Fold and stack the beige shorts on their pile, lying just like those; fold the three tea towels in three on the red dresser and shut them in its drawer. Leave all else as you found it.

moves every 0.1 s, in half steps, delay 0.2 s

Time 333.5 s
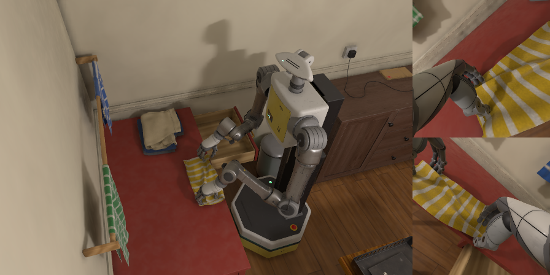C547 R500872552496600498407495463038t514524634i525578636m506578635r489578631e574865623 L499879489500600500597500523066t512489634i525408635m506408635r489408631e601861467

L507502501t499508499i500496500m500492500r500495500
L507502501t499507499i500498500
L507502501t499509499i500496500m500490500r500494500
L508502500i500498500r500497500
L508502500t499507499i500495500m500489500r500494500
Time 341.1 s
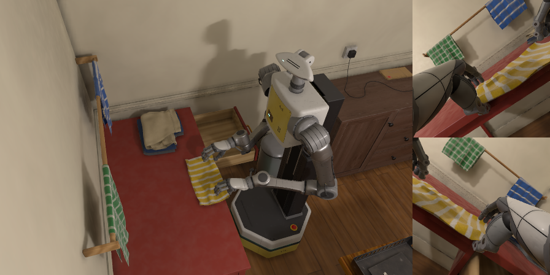C547 R503877551441577476428437471058t513515634i525588635m506590635r489588632e609859634 L518877497437577489576564514059t513486634i525411636m506411635r489412631e654858490

R496490502t501504500i500495500m500495500r500495500 L499488499t501496500i500505500m500505500r500505500
R490492499t500501500i500499500m500499500 L494490497i500502500m500501500r500505500
R487494499t501511499i499494499m500497499r500494500 L493496496t501487498i500508499m500504499r500506500
R487498499t500501500i500498500m500498500r500498500e483504500 L490500496t500499500i500502500m500502500r500501500
R490502499t500502500i500496500m500495500r500496500e486502500 L490502496t500498500i500504500m500505500r500503500
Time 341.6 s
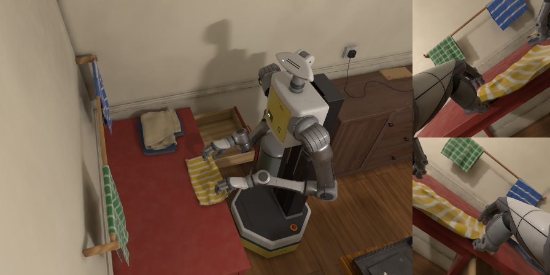C547 R502875551441577476428437471048t513518634i525582635m506583635r489582632e608859634 L518874496437577489576564514048t513481634i525418636m506417635r489418631e653858488

R491502497t500502500i501497500m500496500r500497500e490502499 L491502497t500500501i500502501m500504501r500503500
R493502499i500497500m500495500e494502497 L494502497t500495500i500503500m500501500r500505500
Rt501510498i500495499m500498499r500496500e499502499 Lt501485497i499509498m500503499r500505500
Rt502521495i499489498m500494499r500496500 Lt502475493i499515496m500508498r500505500
Rt500498500i500500501m500499500r500501500 Lt499503500i500499500m500502500r500499500
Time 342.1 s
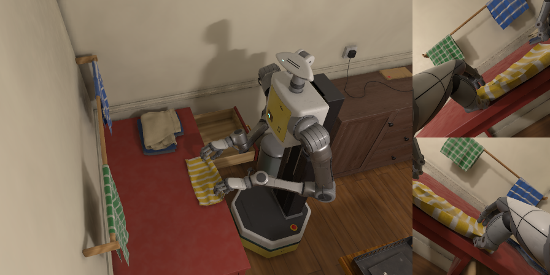C547 R499875551441577476428437471036t514525634i525577635m506577635r489577632e605860634 L515875495437577489576564514035t515474634i525424636m506422635r489424631e651859487

Rt499493502i500504501m500501501 Lr500497500
Rm500502501 Lt497516504
Ri500502500
hold
R501498501
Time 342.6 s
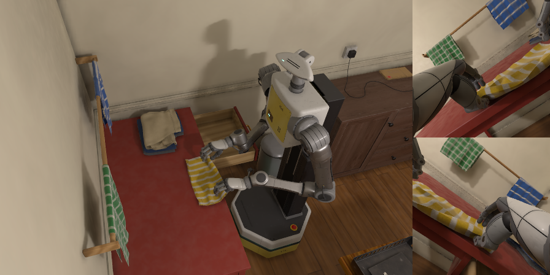C547 R499875551441577476428437471035t514526634i525576635m506576635r489577632e605860634 L515875495437577489576564514034t515474634i525425635m506424635r489424631e650859487

hold
Rt501503500i500498500m500497500r500497500 Lt500498500i500502500m500502500r500503500
R501500501t500506499i500497499m500498499r500494500 L503500500t501494499m500501500r500506500
R503502503t500501500i500499500m500499500r500499500 L506502500t501485497i500506499m500503499
R506504503t500502500i500497500m500497500r500497500 L506502500t503474492i499513497m500507498r500504500
R506502503t500503501i500497501m500496501r500495500 L506502500t500502501i500501500m500502500
R506502503i500496500m500495500 L506502500t499507503i500500501m500503501r500503500
R506502503t501504500i500495500m500495500r500494500 L507502501t498509504i501499502m500502501r500505500
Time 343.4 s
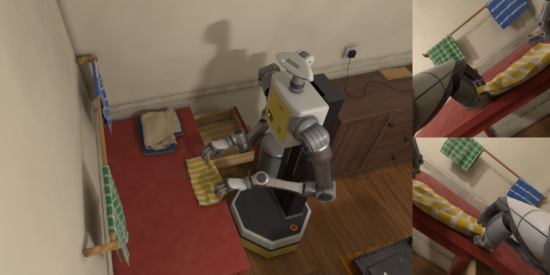C547 R499876551441577476428437471030t515528634i525574635m506574635r489574632e605860634 L516876495437577489576564514015t517461632i524431634m506428634r489429631e651859487

R506504503t501505500i500494500m500494500r500496500 L507504501m500504501
Rt501505500m500495500r500494500 Lt501496500i500504500m500504500r500505500
R504502504t501505500i500495500m500495500 L506502500t501496500i500505500m500505500r500504500
R504502504t501505500i500496500m500496500 L506502500i500505500m500505500
Rt501510497i499494498m500497499r500496500 Lt500497499i500502499m500501499r500503500e500500492
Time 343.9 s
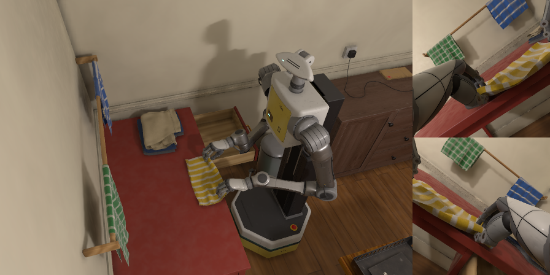C547 R500877552441577476428437471015t516534635i525566636m506565636r489565632e607859634 L517877495437577489576564514015t516464634i525433635m506433635r489435631e653858488

Rt502522492i498488495m500493497r500495500 Lt501487496i499507498m500504499r500504500
Rt503524490i498486495m500492497r500495500 Lt500500501i500501500m500502500r499500500
Rt503527487i498484494m500491496 Lt500497499i500502500m500501500r500501500
Rt504532483i497481491m499490495 Lt501484493i498510496m500505498r500503500
Rt504533482i497480491m499490495r500499500 Lt504468484i497519492m500510496
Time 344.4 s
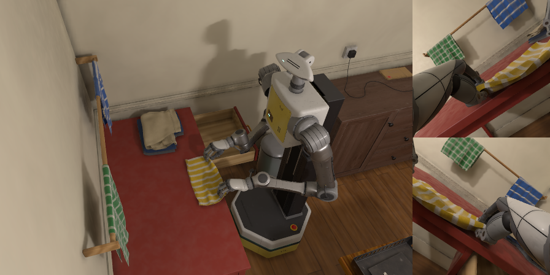C547 R501877552441577476428437471001t517543633i524560634m506560635r489558632e608859635 L518877495437577489576564514002t517457633i525440635m506438635r489440631e653858488

R503500500t504533482 Lt504468483i497519491m500511495
Rt504532483 Lt504468483r500502500
Rt504532483 Lt504469483i495519491
Rt504532483i503478490 Lt504469484i493518492r500502500
Rt504532483r500499500 Lt504469483m498511495
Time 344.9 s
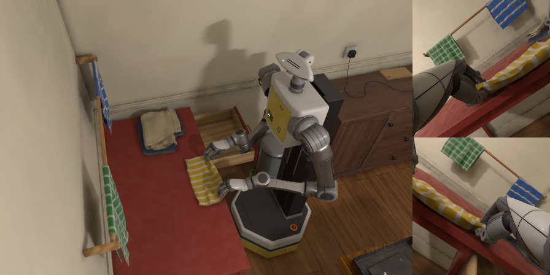C547 R501877552441577476428437471000t518545632i518562635m505558633r489556632e608859634 L518877495437577489576564514000t518454632i528442634m507440635r489443632e653858488

R500496500t504532483m500491496 L501498501t504469483i494520491
R500490500t504531483i496478490 L500492500500500497500t504469483m499512495r500501500
R497482500501502496500t504531483r500499500 L496482499501502496500t503470484
R493470499503502494500t504531484 L493470499501502493500t503470484i500525489
R490462496504500493500t503530483m500491496 L489462497500502492500t503470484
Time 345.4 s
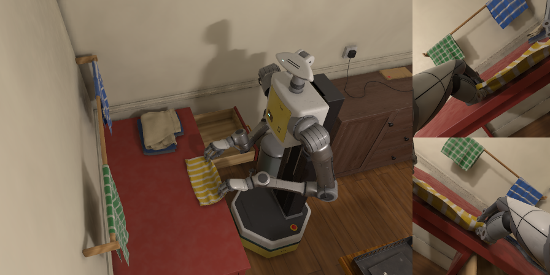C547 R501876552441577476428437471000t518547632i526560635m506558634r489555632e608859635 L518876495438578489576563514000t518452632i521438636m505442634r489445632e653858487

R489458495503500491500t503530483e448508508 L484456496500504492500t503470484
R484456496503502491500t503530483 L483454495501504493500t503470483r500501500
R480454495504502493500t503530483 L480456495501504493500t504470483
R479456493503500494500t503530483 L479458493501504493500t504470483m499510495
R479462493503500494500t503530483 L479460493501506493500t503470483
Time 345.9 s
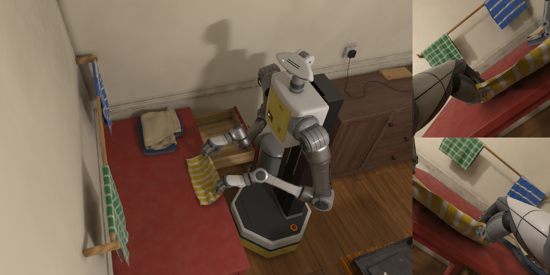C547 R498867551447582478424442470000t518547632i524561635m506557634r489555632e597861636 L514867494443582492581558512000t518452632i526439636m506442634r489446632e644859474

R479468496501502496500t503530483 L479466493500504494500t503470483
R486476497503502497500t503530483 L486476495500502497500t504470483
R492484500t503530483i497477489 L493486496t504470483
R499492501500500500500t503530483 L499492499t504470483
Rt503530483i496477490r500499500 Lt504470483
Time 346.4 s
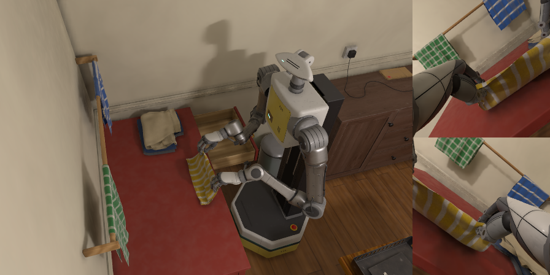C547 R492858550450585481421447470000t518548632i524561635m506557634r489555632e585863632 L509858492447585494584553509000t518452632i526439636m505442634r489447632e632859464

Rt503530484m500490496 L501498501t504470483
Rt503530484 Lt504470483
Rt504531483 Lt503470483
Rt504531483r500499500 Lt504470483
Rt504531483m500489495 Lt504470483
R501498501t504531483 Lt504470483
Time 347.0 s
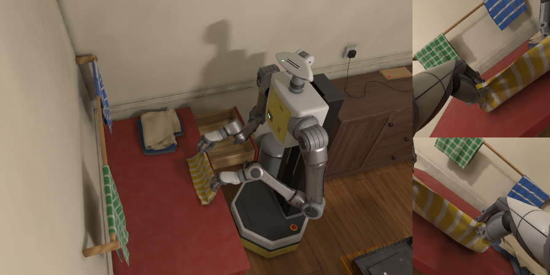C547 R492858550451585481421447470000t518548632i529559635m506557634r489553632e584864632 L508858492447585494584553509000t518452632i526439636m505442634r489447632e631859464

R499490501t504531483 L500490500t504470483e493496487
R497480500499500501500t504531483 L499480499499502501500t503470483e487496485
R494464500499498504500t504531483 L496464499499502504500t503470483e483496486
R494452500499496507500t504531483 L494450497499502507500t503470483e476498485
R492444500497496509500t504531483 L491444497500502508500t504470483
R492442500496496507500t504531483e460500498 L491442497500504508500t503470483
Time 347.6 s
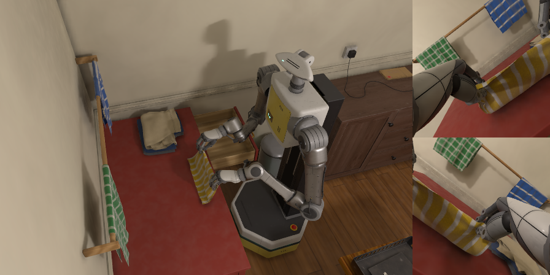C547 R491852550449584480422445469000t518548632i529559635m506557635r489553632e582863631 L507852492445583494583555508000t518452632i526439636m505442634r489447632e628859462

R492442500496496507500t504531483e458498498 L493442496499502507500t503470483
R493446499497496506500t504531483e463498495 L493446496499502507500t503470483
R494458500497498506500t504531482i492479490e472498495 L494458497500502506500t503470483
R497474500t504531482e482498496 L497472500t503470483
R499486501500500503500t504531483e490500499 L501486501500500503500t503470483
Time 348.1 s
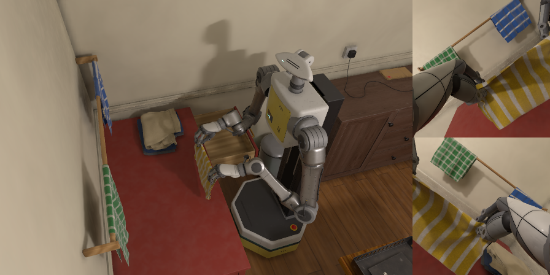C547 R488838549445580475427440468000t518548632i529559635m506557635r489553632e572863630 L504837491439579495579561506000t518452632i526439636m505442634r489447632e620858457

R500494503t504531483i496476489 Lt503470483
Rt504531483 Lt503470483
Rt504531483 Lt503470483
Rt504531482 L501500499t503470483
Rt504531482 Lt503470483
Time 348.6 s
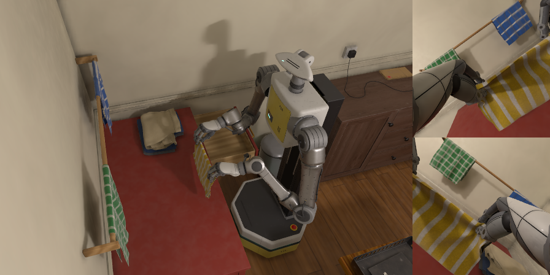C547 R487835549444579475428438468000t518548632i524561636m506557635r489553632e569863630 L504835491438579496578562506000t518452632i526439636m505442634r489447632e618858457

Rt504531482 Lt503470483 B498500495
Rt504531482 Lt503470483 B492501484
Rt504531482 Lt503470483 B486503469
Rt504531482 Lt503470483 B480504456
Rt504531482 Lt503470483 B474505445
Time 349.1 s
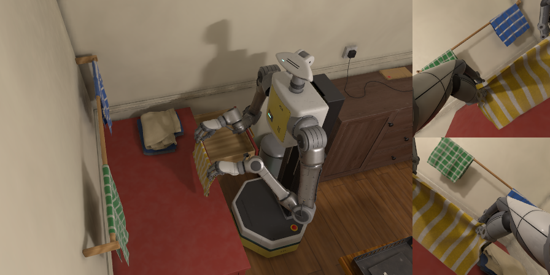C547 R489835553443579477427439470000t518548632i524561636m506557635r489553632e572863631 L503835494438579498579562504000t518452632i526439636m505442634r489447632e618858457

Rt504531482 Lt503470483 B470507436
Rt504531482 Lt503470483 B468508429
Rt504531482 Lt503470483 B467508426
Rt504531482 Lt503470483 B467508427
R501500501t504531482 Lt503470483 B468507431
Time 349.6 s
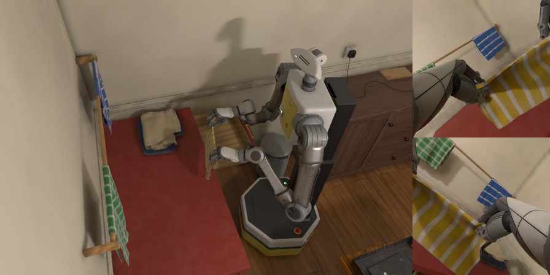C547 R507835582439579490422438488000t518548632i524561636m506557635r489553632e603863638 L508835522439579512577562486000t518452632i526439636m505442634r489447632e611858458

Rt504531482 Lt503470483 B472506439
Rt504531482 Lt503470483 B476505449
Rt504531482 Lt503470483 B482504461
Rt504531482 Lt503470483 B489502475
Rt504531482 Lt503470483 B495501489
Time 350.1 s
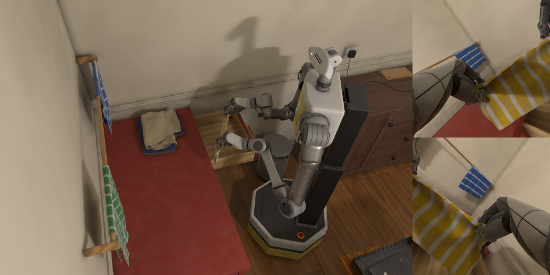C547 R531835606438579504422438506000t518548632i524562636m506557635r489553632e639863639 L518835547443579525572562469000t518452632i526439636m505442634r489447632e603858462

Rt504531482 Lt503470483
Rt504531482 Lt503470483
Rt504531482 Lt503470483
Rt504531482 Lt503470483
Rt504531482 Lt503470483
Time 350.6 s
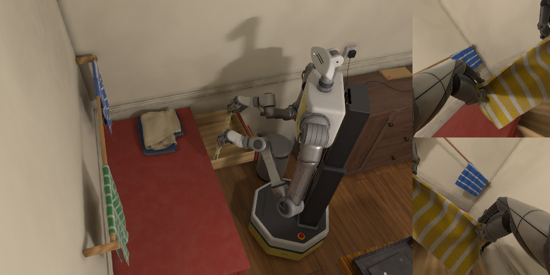C547 R534835608439579506422438508000t518548632i524562636m506557635r489553632e646863638 L520835550444579527571562466000t518452632i526439636m505442634r489447632e602858463

Rt504531482 Lt503470483
Rt504531482 Lt503470483
Rt504531482 Lt503470483
Rt504531482 Lt503470483
R503498500t504531482 L503498500t503470483
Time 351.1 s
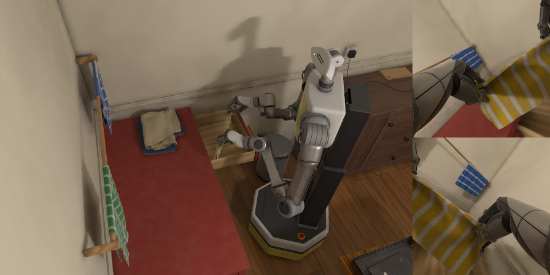C547 R534835608439579506422438508000t518548632i524562636m506557635r489553632e646863638 L520835550444579527571562466000t518452632i526439636m505442634r489447632e602858463

Rt504531482 Lt503470483
R499500504t504531482 L501500501t503470483
R495500509500498500500t504531482 L500500506500498500500t503470483
R485498516500494497500t504531482 L497498511499494499500t503470483
R478500523500492497500t504531482 L496498518498492496500t503470483
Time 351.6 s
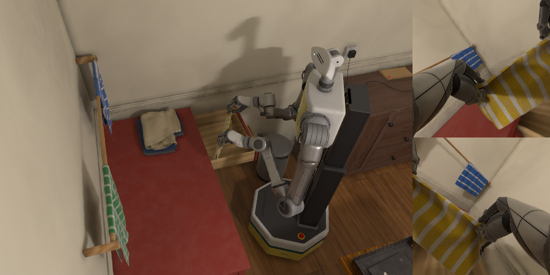C547 R534835608439579506422438508000t518548632i524562636m506557635r489553632e645863638 L520835550444579527571562467000t518452632i526439636m505442634r489447632e602858464

R468502533500490497500t504531482 L492500526498490496500t503470483
R460504539500488494500t504531482 L489504531498488496500t503470483
R451504542500486494500t504531482 L488506536497486494500t503470483
R447506546501486493500t504531482 L487508540497484492500t503470483
R444508546500484492500t504531482 L487508543498482493500t503470483
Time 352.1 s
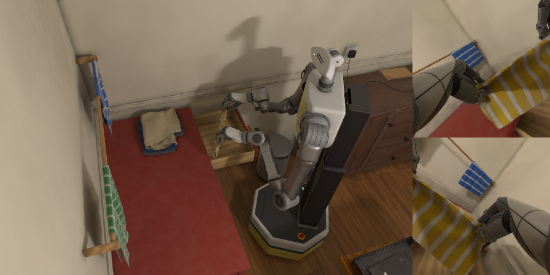C547 R525836616442581501419442501000t518548632i524562636m506557635r489553632e639859649 L517836556445581521576559473000t518452632i526439636m505442634r489447632e599861475

R442510546498484493500t504531482 L487508543497482494500t503470483e469500564
R443512545501484493500t504531482 L485510541497484492500t503470483e450492549
R443512542503484491500t504531482 L484512540498484490500t503470483e444486544
R443516539501484490500t504531482 L484518540498484490500t503470483e446484542
R443520539501484490500t504531482 L485520541498484490500t503470483e449482542
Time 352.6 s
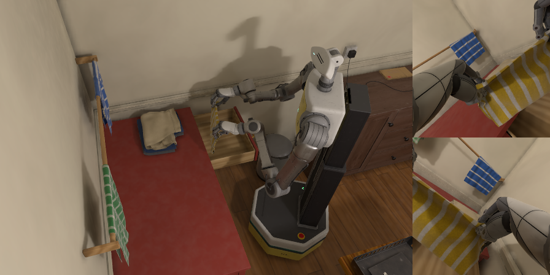C547 R510840627449585493415448488000t518548632i524562636m506557635r489553632e629848668 L513839568449585510584552484000t518452632i526439636m505442634r489447632e591862494

R446522537501486490500t504531482 L484522540500484489500t503470483e451482539
R447520532503486491500t504531482 L485522536498486490500t503470483e464484540
R455518526501488493500t504531482 L486520529500488492500t503470483e482490539
R466516521500492494500t504531482 L489516523501492493500t503470483
R478512515501494496500t504531482 L493512516500494494500t503470483
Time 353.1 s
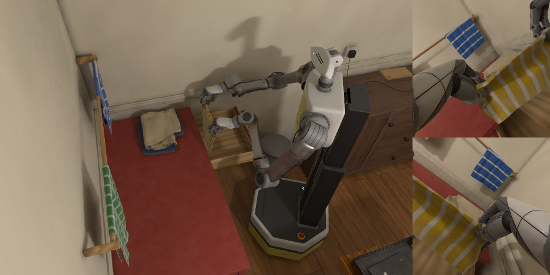C547 R495846637458590489413456475000t518548632i524562636m506557635r489553632e617834681 L508846578456590502590544496000t518452632i526439636m505442634r489447632e579858505

R483506509t504531482 L497508509500496497500t503470483
R490502504501498499500t504531482 L500502503t503470483
Rt504531483 L501500499500500500500t503470483
Rt504531483 Lt503470483
Rt504531482 Lt503470483
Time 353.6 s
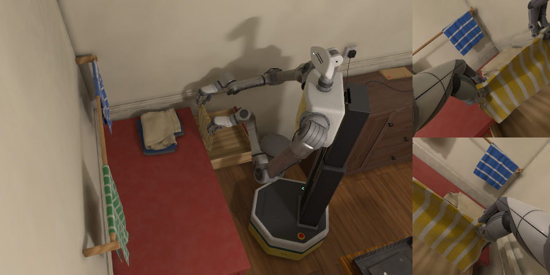C547 R490849640462591487413459471000t518548632i524562636m506557635r489553632e612829684 L507849582459591500591541500000t518452632i526439636m505442634r489447632e578857511

Rt504531482 Lt503470483
Rt504531482 Lt503470483
Rt504531483 Lt503470483
Rt504531483 Lt503470483
R501500499t504531482 L501500496t503470483
R499504499t504531482 L498504496501500499500t503470483
R494512497501500499500t504531482 L494510494500500497500t503470483
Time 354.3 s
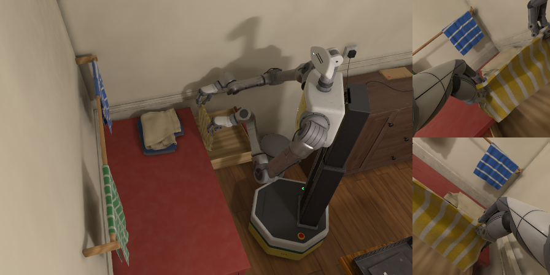C547 R490849640461591487413459471000t518548632i524562636m506557635r489553632e612828684 L507849582459591500591541500000t518452632i526439636m505442634r489447632e578857511

R493518496t504531482 L493518493500500497500t503470483
R491526495501500496500t504531483 L490528493501500496500t503470483e493500485
R489536495501500493500t504531483 L489536492500500494500t503470483e480494475
R489542495504500493500t504531482 L490542490501500493500t503470483e481494474
R493546496504500493500t504531482 L493548493501502493500t503470483e494498480
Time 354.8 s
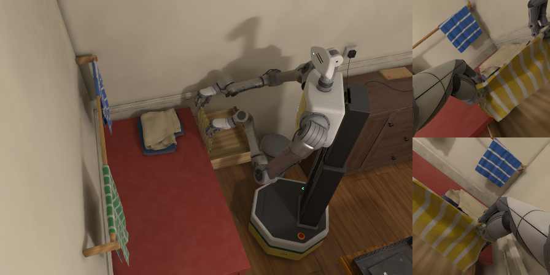C547 R488854639464592488412462471000t518548632i524562636m506557635r489553632e610830682 L505854582462593500593538501000t518452632i526439636m505442634r489447632e578857510

R497550497504500493500t504531482 L497550494500502492500t503470483e498500482
R501550499503500494500t504531483 L501552496500500492500t503470483e490496479
R506550500503500494500t504531483 L507552498501500493500t503470483e490496479
R510550501503500494500t504531483 L511550500500502494500t503470483e503502486
R517546502501500496500t504531482 L517548500500502494500t503470483e514508494
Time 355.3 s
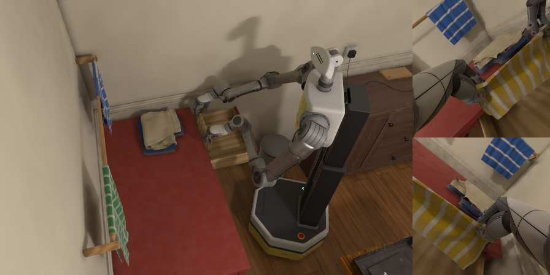C547 R486868639470595490410469470000t518548632i524562636m506557635r489553632e608832678 L503868581469595499595531501000t518452632i526439636m505442634r489447632e575856504

R527542507501500496500t504531482i497474488 L526544502501500496500t503470483e520510497
R534538508501500496500t504531482 L534540505501500496500t503470483
R538538509t504531483 L540540508t503470483
R540538510503500497500t504531483 L543540508501500496500t503470483
R543536510501500496500t504531482 L544540509501500496500t503470483
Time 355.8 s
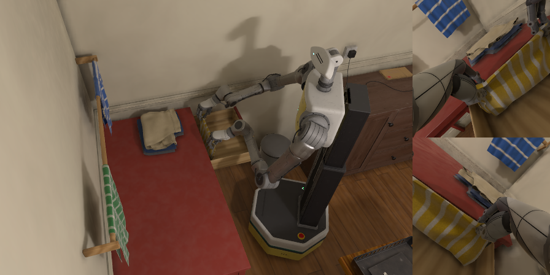C547 R493881641474596491409473470000t518548632i524562636m506557635r489553632e612835677 L509880583473596500596527501000t518452632i526439636m505442634r489447632e578858503

R543536510t504531482 L544538509500502497500t503470483
R540538510500500497500t504531482 L543538508500502497500t503470483
R538538509503500497500t504531483 L540538508t503470483e521506501
R538536509t504531483 L538540506500500497500t503470483e518506501
R538538509t504531482 L538540506t503470483
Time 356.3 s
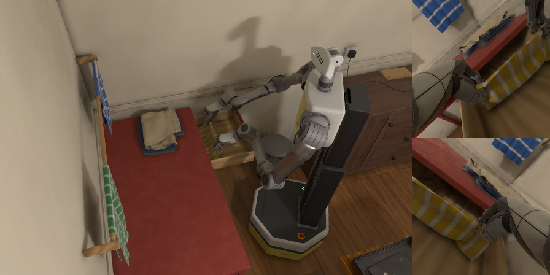C547 R503891644477597492408475470000t518548632i524562636m506557635r489553632e621838678 L520891586475597500597525500000t518452632i526439636m505442634r489447632e587861504

R537536511500500497500t504531482 L540538508t503470483
R537534511t504531482 L540534508501500499500t503470483
R536530509t504531483 L538532506t503470483
R531524508t504531483 L533526506t503470483
R527518507t504531483 L528520505500502497500t503470483
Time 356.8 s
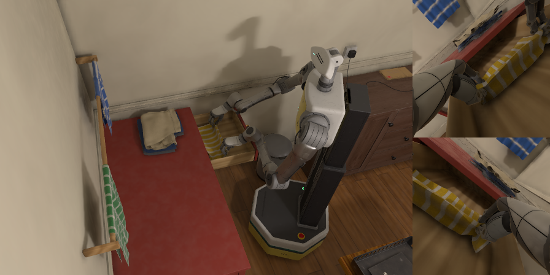C547 R513902647478597492408477470000t518548632i524562636m506557635r489553632e630840678 L530901589476597500597524501000t518452632i526439636m505442634r489447632e593863505

R521512504t504531482 L523514502t503470483
R516506504t504531482 L516508501t503470483
R509502503t504531482 L511504500t503470483
Rt504531483 Lt503470483
R501498499t504531483 Lt503470483
